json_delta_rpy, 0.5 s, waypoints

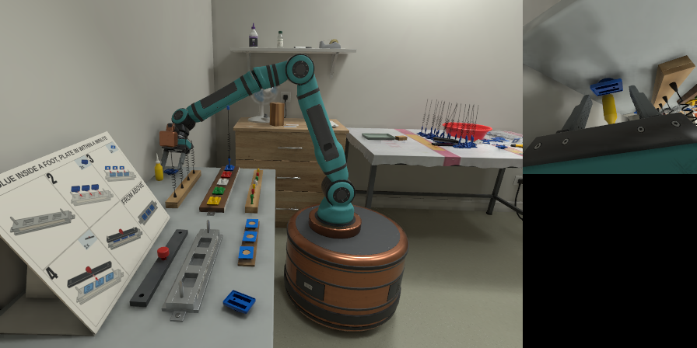R 820 148 35, 14 61 -78, -97 23 0, 67. Base. Camera 445 1354 434, -1 -94 -33, -100 0 1

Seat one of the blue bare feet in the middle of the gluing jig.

{"arm": {"position": {"x": 1.0, "y": 2.3, "z": -7.3}, "rotation": {"roll": 0.1, "pitch": 0.0, "yaw": 0.0}, "grip": 0.56}, "base": {"forward": -0.3, "left": -0.2, "turn_left": 0.0}}
